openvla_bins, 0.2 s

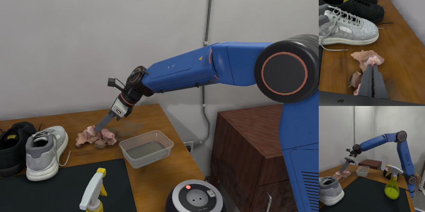R -240 86 949, -68 63 37, 7 -44 89, 3. Camera 562, 1 -89 -45

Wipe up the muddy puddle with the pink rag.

155 126 139 128 128 128 10
